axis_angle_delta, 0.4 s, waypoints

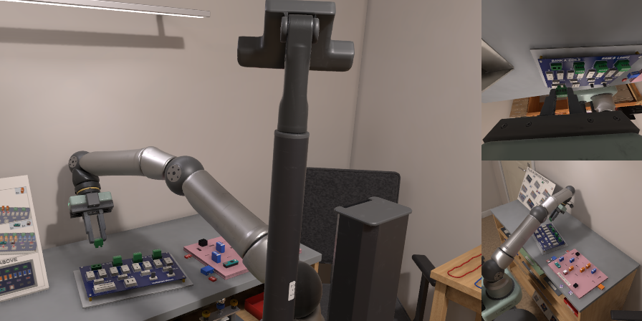R 567 216 106, -65 9 -75, -14 -99 1, 21. Base. Camera -530 623 625, 75 -61 -25, -62 -78 4

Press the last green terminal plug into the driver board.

position: -0.1 1.0 -4.3; rotation: 0.17 0.55 -0.82 4.6; gripper: 0.0
base: 0.0 0.0 0.0
